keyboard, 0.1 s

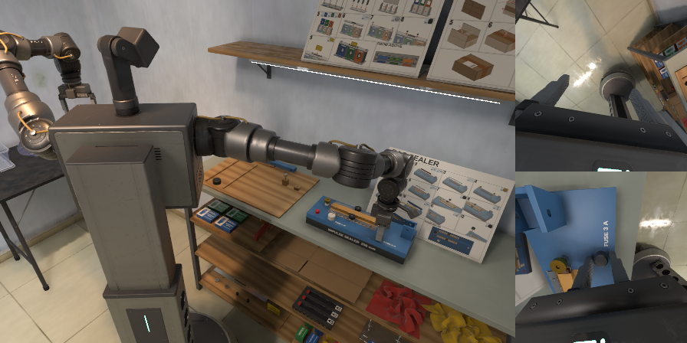R 428 790 875, 0 100 0, -45 0 -89, 30. L -755 506 1329, 0 100 0, 100 0 3, 110. Base. Camera 864, 0 52 86, 100 1 0

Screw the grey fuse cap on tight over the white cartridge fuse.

R> q2 z8
